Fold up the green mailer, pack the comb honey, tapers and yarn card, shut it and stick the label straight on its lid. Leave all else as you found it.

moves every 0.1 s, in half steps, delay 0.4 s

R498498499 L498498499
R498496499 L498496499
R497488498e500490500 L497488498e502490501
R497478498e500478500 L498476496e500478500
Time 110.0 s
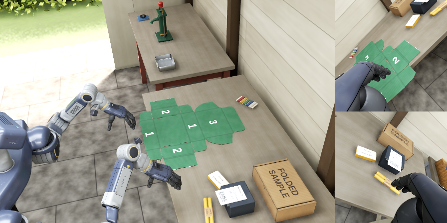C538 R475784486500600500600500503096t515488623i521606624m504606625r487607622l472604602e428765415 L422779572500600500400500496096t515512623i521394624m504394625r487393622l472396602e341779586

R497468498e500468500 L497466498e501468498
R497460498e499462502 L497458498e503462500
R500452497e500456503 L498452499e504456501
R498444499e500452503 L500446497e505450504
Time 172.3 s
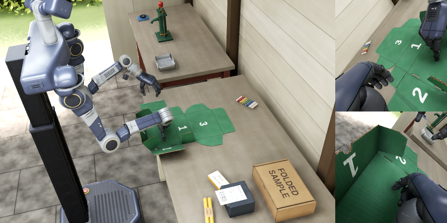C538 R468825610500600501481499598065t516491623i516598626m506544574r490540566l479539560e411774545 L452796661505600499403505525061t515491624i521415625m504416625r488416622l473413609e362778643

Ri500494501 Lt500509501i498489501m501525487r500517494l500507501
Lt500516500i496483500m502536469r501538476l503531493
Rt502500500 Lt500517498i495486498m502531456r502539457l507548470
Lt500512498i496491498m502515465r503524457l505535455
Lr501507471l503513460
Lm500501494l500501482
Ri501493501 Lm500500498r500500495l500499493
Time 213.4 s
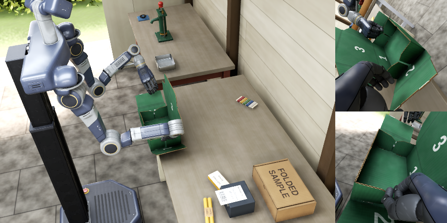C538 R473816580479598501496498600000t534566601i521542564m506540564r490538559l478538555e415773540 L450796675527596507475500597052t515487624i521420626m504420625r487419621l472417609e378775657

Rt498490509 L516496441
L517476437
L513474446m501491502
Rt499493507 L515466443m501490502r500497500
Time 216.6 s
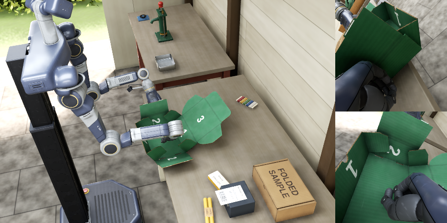C538 R473818579479598500496499600000t534564603i521542563m505540564r490538558l478538554e414774540 L460818643520598506472500596000t517451617i520442623m504441622r487436621l472434609e372778649

L498494503490502497500t503477490i499513495m500508497
L498492503487502497500t503472487i499515494m500509497
L498492503487504497500t502483492i500510496
L498492503488504496500t502493497i500507498m500501501
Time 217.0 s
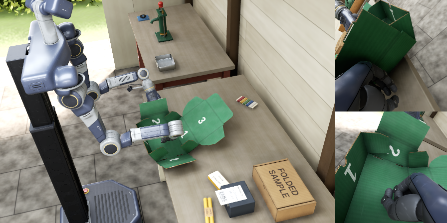C538 R473818579479598500496499600000t534564603i521542563m505540564r490538558l478538554e414774540 L459819644520598506472500596009t515464623i521441624m504440625r487443621l472441609e372778649

L496494502488502496500t501501500i500504499m500499501
L497496500t500509503i500500501m500497502
Lt499510503i500499501
hold
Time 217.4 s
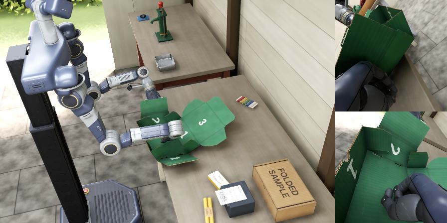C538 R473818579479598500496499600000t534564603i521542563m505540564r490538558l478538554e414774540 L459817645523597496475510596000t515451619i521444624m504447622r487444621l472442609e373777650

hold
Lt501493498i500504498m500502499
Lt502483494i500509496m501504498
L497500498t503480492i499510496m501505498
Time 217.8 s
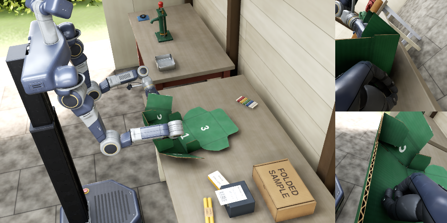C538 R473818579479598500496499600000t534564603i521542563m505540564r490538558l478538554e414774540 L459817645524597491476515596002t515460622i521443625m504444624r487444621l472442609e373777650

Lt502489495i499506498m500503499
Lt501499500i500502500m500500501
L497498500t500508503i500499501m500498502
Li500499501m500498501
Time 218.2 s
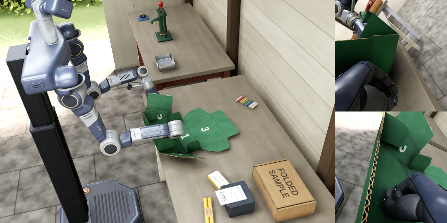C538 R473818579479598500496499600000t534564603i521542563m505540564r490538558l478538554e414774540 L459817645524597491475515596000t515456621i521446624m504446624r487444621l472442609e373777650

hold
L491498521t500503501i500498500m500498500r500498500l500498500
L478496559t500509501i500492501m500491501r500491501l500491501
R494504501500498500500 L471488587499500502500t500517501i500484500m500487500r500488500l500488501
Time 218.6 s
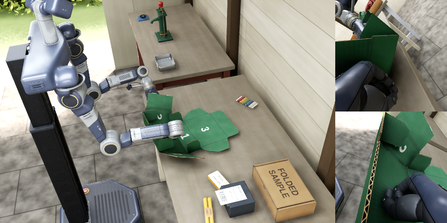C538 R473818579479598500496499600000t534564603i521542563m505540564r490538558l478538554e414774540 L459817645524597491476515596000t515458622i521445625m504446625r487444621l472442609e373777650

R488514503497496500500 L471478594501500506500t500518501i500484500m500484500r500485500l500486500
R483524505496494499500 L476458581504498508500m500488500r500490500l501491499
R481530505496494499500 L485432557504496511500t500505500r500494500l501493499
R482532503497494500500 L494410533504496511500
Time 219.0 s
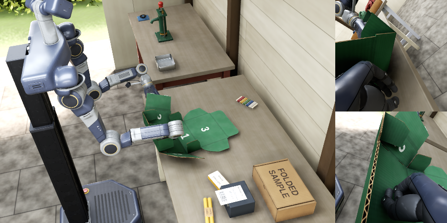C538 R473818579479598500495499600000t534564603i521542563m505540564r490538558l478538554e414774540 L455816655524597491475515596017t515469624i521436626m504437625r487436622l472434610e374777652

R485532503497494500500 L500402513504496511500r500499500
R488528506498494499500 L510404490502496510500
R489526507498494499500 L522410469502496510500
R493522505497496500500 L533430447502498510500
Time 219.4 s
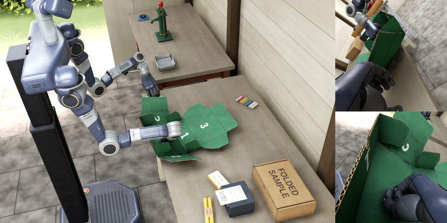C538 R469825580479598496491502600000t534564603i521542563m505540564r490538558l478538554e412774540 L452802669518598494472511595040t515480624i521426625m504426625r487426622l473423609e379775658

R496516502 L542460426502498510500
R498510499 L546482414504496508500
R498510499 L547494409504496508500
R497510500 L548498411502496510500
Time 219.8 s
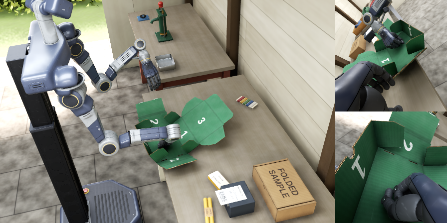C538 R467830582479598493487504599000t534564603i521542563m505540564r490538558l478538554e412774540 L455785665511599496469507595040t515481624i521426625m504426625r487426622l473423609e386772662

L548500411502496510500
L538500430
Rt498499503 L516500467502498501500
Rt498499504
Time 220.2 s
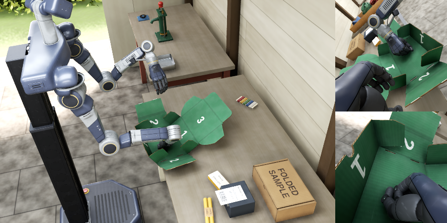C538 R468831581479598493487504599000t535566600i521542563m505540564r490538558l478538554e412774541 L465782647504600499467502594040t515481624i521426625m504426625r487426622l473423609e394770660

R496508502 L498498503498500499500
Rt497499504
Rt497499505
Rt497498505
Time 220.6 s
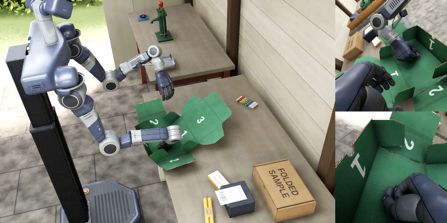C538 R468831581479598494487503599000t535566600i521542563m505540564r490538558l478538554e412774541 L471782635500600501465499594040t515481624i521426625m504425625r487426622l473423609e400767657

hold
L500500503
hold
Rt496498505 L500500503
Rt496497505
hold
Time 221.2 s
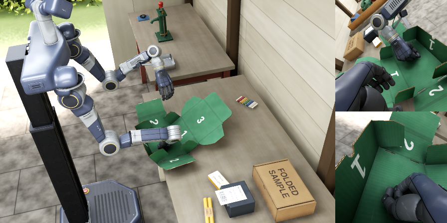C538 R468831581479598494487503599000t535566601i521542563m505540564r490538558l478538554e413774541 L471782635500600500465500594040t515481624i521426625m504425625r487426622l473423609e400767657

Rt496497505 L502502497t500496500i500504500m500504500r500505500l500505500
L516522480t500495500i500505500m500505500
Rt496497505 L530544465t500497500i500502500m500501500
R497512500 L532560464t501488498i500506499m500503499
L527568470t500498500i500502500m500501500
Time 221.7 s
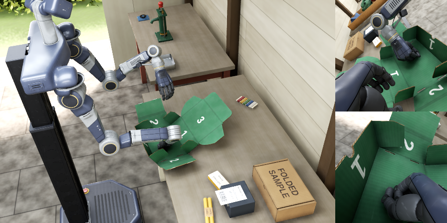C538 R467831582479598494486503599000t535566601i521542563m505540564r490538558l478538554e413774541 L472782636500600500465500594039t515480624i521426625m504426625r487427622l473424609e400767658

L515576481t501492498i500506499m500504499
Rt496497506 L506576492t499505501i500498500m500500501
L501562498
L500542500
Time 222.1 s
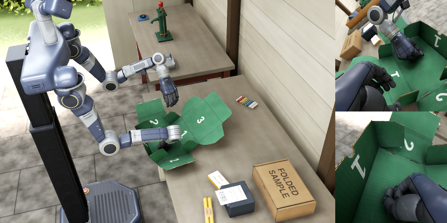C538 R467831582479598494486503599000t535566601i521542563m505540564r490538558l478538554e413774541 L477792629500600500465500594026t516472623i521432625m504430625r487430622l473428609e401767656

L499522502
Rt496496505 Lt500501500
hold
Lt500496500i500503500m500505499r500505500l500504500
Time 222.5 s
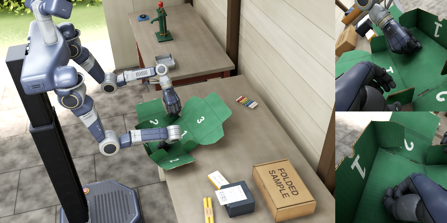C538 R467831582479598494486503599000t535566602i521542563m505540564r490538558l478538554e413774541 L479808627500600500465500594029t515475624i521431625m504431626r487430622l473428609e399769654

Li500504500m500506499l500505500
Lt500496500r500506500l500505500
Lt500496500i500504500m500504500r500506500l500505500
Lt500496500i500504500m500504500r500506500l500504500
Lt500496500i500504500m500504500r500506500l500504500
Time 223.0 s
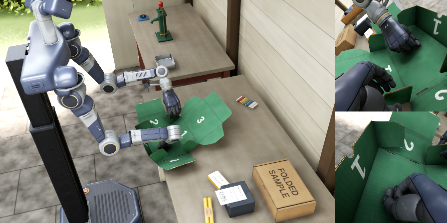C538 R467831582479598494486503599000t535566602i521542563m505540564r490538558l478538554e413774541 L479808628500600500465500594029t515475624i521431625m504432626r487432622l473429609e398769654

Lt500496500i500504500m500504500r500506500l500504500
Lt500496500i500504500m500504500r500506500l500504500
Rt495496506 Lt500496500i500504500m500504500r500506500l500504500
Lt500496500i500504500m500504500l500504500
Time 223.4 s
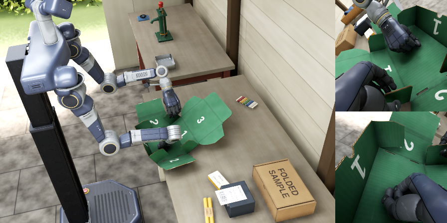C538 R467831582479598494486503599000t535566602i521542563m505540564r490538558l478538554e413774541 L479808628500600500465500594017t515469624i521436625m504438625r487440622l473435609e398769654

Lt500496500i500504500m500504500l500504500
Lt500501500i500504500m500504500l500504500
Lt500501500i500504500m500504500l500504500
Rt496495506 Li500505500
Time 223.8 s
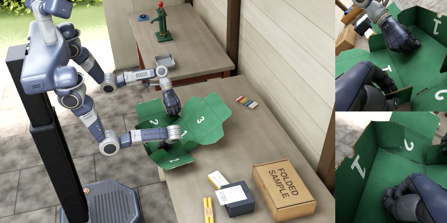C538 R467831582479598494486503599000t534566602i521542563m505540564r490538558l478538554e413774541 L479808628500600500465500594007t515464624i521442625m504444625r487448622l472441609e398769654

Lt501491497i500502499m500501499r501503499l500504500
Lt502477492i499508496m500503498r501504498
Lt504467485i499513493m500507496r501505497
Lt504467484i499515492m501509495r501506497
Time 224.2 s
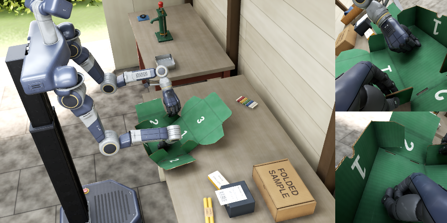C538 R467831582479598494486503599000t534566602i521542563m505540564r490538558l478538554e413774541 L479808628500600500465500594003t515465625i521447625m504448625r487448622l472446609e398769654

L497500500i499516492m501510495
L491500498501498498500
L485500496502498494500
L481500495506500487500i502517492
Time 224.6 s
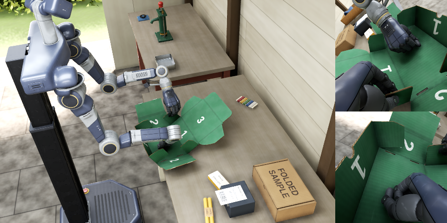C538 R467831582479598494486503599000t534565602i521542563m505540564r490538558l478538554e413774541 L479808628500600500465500594000t515461624i521448625m504448625r487448622l472449609e398769654

L478502495508500481500
L479504494508498478500
L479504494509498476500
L477506494510500475500i498515493
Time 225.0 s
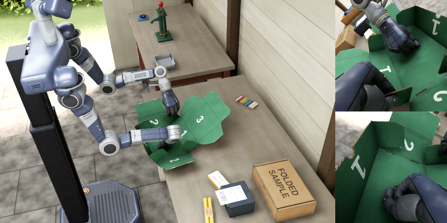C538 R467831582479598494486503599000t534565602i521542563m505540564r490538558l478538554e413774541 L478808627502600501465500594000t514460624i517448624m504448625r487448622l472449609e396770653

L475508493508500473500
L476508491510500472500
L475510490511500473500
L470516489510500475500
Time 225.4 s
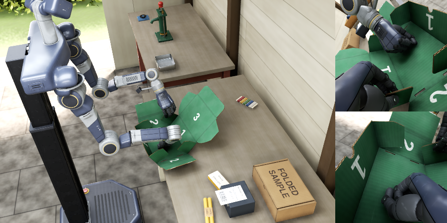C538 R467831582479598494486503599000t534565602i521542563m505540564r490538558l478538554e413774541 L474809626521597508465500594000t515461624i522449624m504448625r488448622l472449609e381776649

Rt497495506 L466522488506500479500
L468524489503498493500
L472526490498498506500
L478526492496500512500
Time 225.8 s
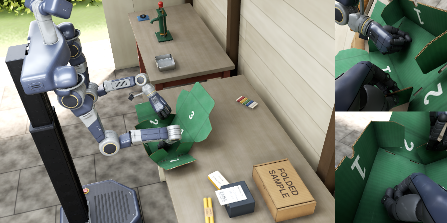C538 R467831582479598494486503599000t534565602i521542563m505540564r490538558l478538554e413774541 L470810624539591515465500594000t515461624i524449625m504448625r488449622l472449609e370778646

Rt497496505 L481524495494500513500
L483524496496500512500t506468484i495516492
L487522497497500510500
L488518498m501510495l501502500
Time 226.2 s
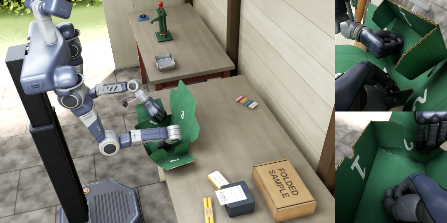C538 R467831582479598494486503599000t534565602i521542563m505540564r490538558l478538554e413774541 L464814622545587517465500594000t514461624i525449625m504449625r488449622l472449609e359778643

L493514499498498506500
Rt496495506 Lt509468484l502503499
hold
R498504499
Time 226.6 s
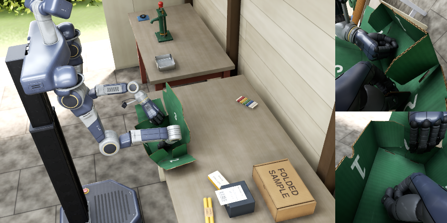C538 R467831582479598494486503599000t534566601i521542563m505540564r490538558l478538554e413774541 L462817621541590516466500594000t513461624i521449625m504449625r488449622l472449609e359778643

R498466499 Lt510468484
R498422499
R498394499t501501499
R498390499498500499500t502503497
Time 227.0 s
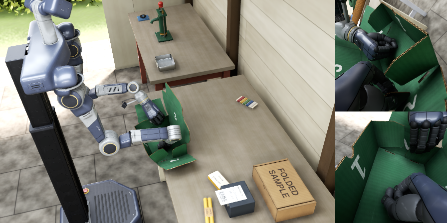C538 R467831582479598494486503599000t534565601i521542563m505540564r490538558l478538554e413774541 L462817621541590516465500594000t512461624i520449625m505449625r488449622l472449610e360778643

R500390497501498496500t503504496 Lt511468483i500516492
R502396488503498493500t502503497e520492491
R511420458506496487500t501502497
R520450424507492482500 L493512499
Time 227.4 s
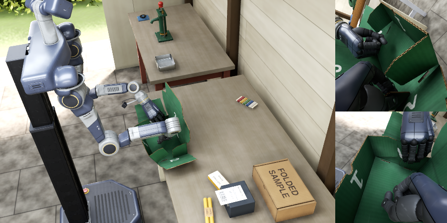C538 R467817582480598493487504599000t531561607i521542563m505540564r490538558l478538554e412774540 L462817621540590515465500594000t513461624i520449625m505449625r488449622l472449609e359778643

R527476406511490480500
R527494406509492482500
R518500440504494488500
R505500481 Lt512467483m500509495r500504498l500502499
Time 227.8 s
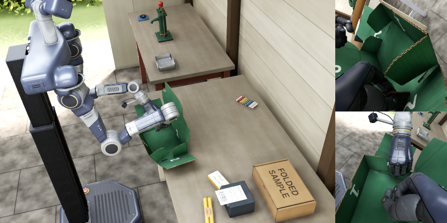C538 R470795575489599496485503599000t534564603i521542563m505540564r490538558l478538554e416773537 L462817621540590515465500594000t513461624i517449624m505449625r488449622l472450609e359778643

hold
R498500503
hold
hold
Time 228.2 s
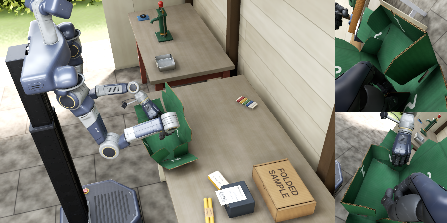C538 R475793560499600501480499598000t534564602i521542563m505540564r490538558l478538554e416773534 L462817621540590516465500594000t513461624i517449624m505449625r488449622l472450609e359778643

hold
R497498500
hold
hold
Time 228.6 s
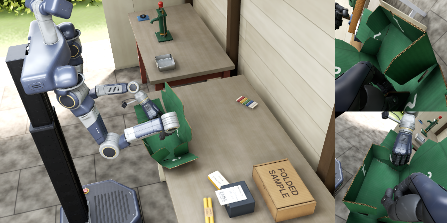C538 R475793560500600501479499598000t534564602i521542563m505540564r490538558l478538554e416773534 L462817621540590515465500594000t514461624i517449624m505449624r487450621l471451609e359778643

hold
R497524495499498504500
R493548489497494510500
R493558487497492513500
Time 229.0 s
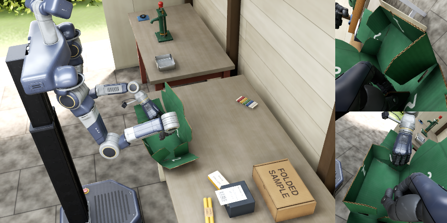C538 R475793560500600500479499598000t534564602i521542563m505540564r490538558l478538554e416773534 L462817621540590515465500594000t514461624i517449624m505449624r487450621l471451609e359778643

R494556488497492513500
R496544492
R500528497499498502500
R511520506 Li502516492r501502499l500501500
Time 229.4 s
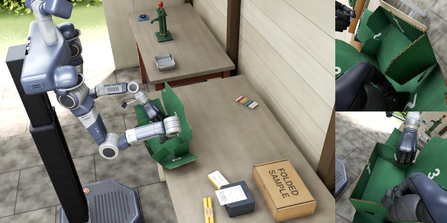C538 R474800558494600499476500597000t534564602i521542563m505540564r490538558l478538554e415773534 L462817621540590515465500594000t514461624i517449624m505449624r487450621l471451609e359778643

R523516513
R529516515499500502500t500501500
R532518515499500504500 Li498514493
R529522515498500506500 Li497513494
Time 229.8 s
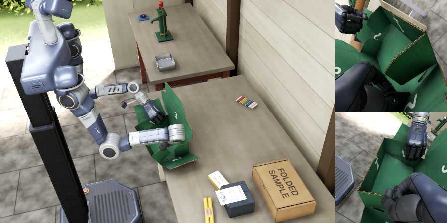C538 R474809557489599498474499596000t534564602i521542563m505540564r490538558l478538554e417772533 L462817621540590515465500594000t514461624i519449624m505449624r487450621l471451609e359778643

R526524513498500506500
R515520507498500506500
R503516502498500506500 Lt510468483i499515492
R497514500498500506500
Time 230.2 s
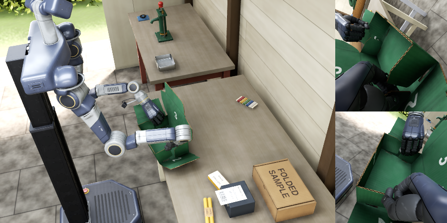C538 R480812560487599497473499596000t534565601i521542563m505540564r490538558l478538554e422770533 L462817621540590515465500594000t516461624i523449625m505449624r487450621l472451609e359778643

R497516500499500504500t500499502
R496516499t500499503 L496506499
Rt500498503r500500501 L496500499t507475489i500512495m500507497r500502499
Rt499498504 L497500500t502491497i500504498m500503499r500501500l501500500
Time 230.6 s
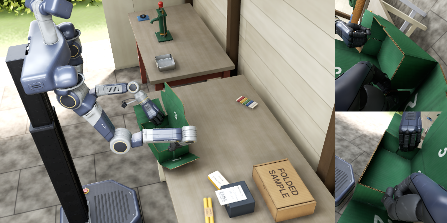C538 R483816561481598496473499596000t535567600i521542563m505540564r490538558l478538554e429766534 L462817621540590515465500594000t515460624i520448624m505449624r487449621l471451609e359778643

Lt500501500i499500500m500499500r500499500l500499500
Rt499497505 Lt500502500i499498500m500498500r500498500l499498500
L500500500t500503500i500497500m500497500r500496500l501499499
Rt499496505 Lt500503500i500496500m500496500r500495500l499495500
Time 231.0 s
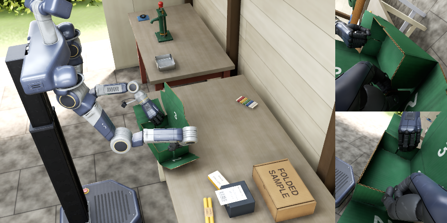C538 R483816561481598497473498596000t535567600i521542563m505540564r490537558l478538554e429766534 L461817621539591515465499594000t516461624i521447625m505448625r487449621l472450609e360778643

R496516499496500502500r501501501 Lt500509500i500490500m500489500r501491500l499483500
Rt498495506 Lr500492500l499486501
Lt500505500m499493500r500492500
Rt498495506 Lr500495500l501496500
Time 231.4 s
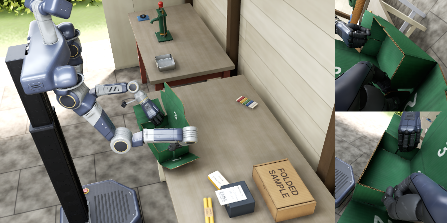C538 R483816561481598497473498596000t535567600i521542563m505540564r490537558l478538554e429766534 L461817621539591515465500594004t515464624i520445625m505446625r487446621l472449609e360778643

Ll501498500
Rt498494506
Rt499494506r500500502
hold
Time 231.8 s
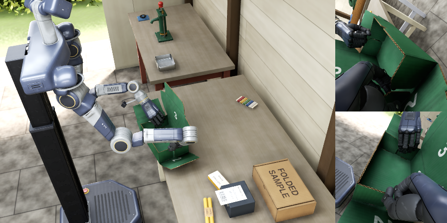C538 R483816561480598496473498596000t535567601i521542563m505540564r491538558l478538554e429766534 L461817621539591515465500594021t515471624i520436625m505435625r487436621l471434609e360778643

hold
hold
Rt500494506
L500500497
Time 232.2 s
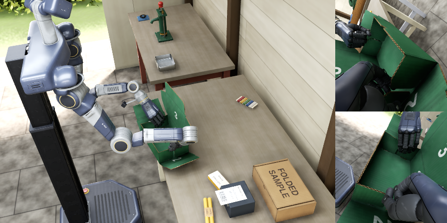C538 R483815562481598496473498596000t533566602i521542563m505540564r490537558l478538554e429766534 L461817621539591515465500594022t515472624i520435625m504435625r488434621l472432609e360778643

Rt501494506r500501501
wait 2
Rr500501502 L497478498
L493456497
L491448495
L493446497t500505500i501495500m500495500r500495500l500495500
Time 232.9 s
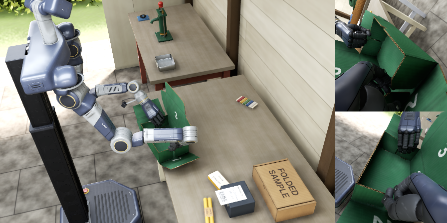C538 R483815562481598496473498596000t534566602i521542563m505540564r490537558l478538554e429766534 L461817621539591515465500594022t515472624i520435625m504435625r488434621l472432609e360778643

Rt501494505 L496430499499500502500t500513500i501486500m500486500r500489500l500487500
L495416509499498504500t500514500i500486500m500486500r500489500l500486500
Rr500501501 L487428536498498509500t500510500r500490500
L476452565497496510500
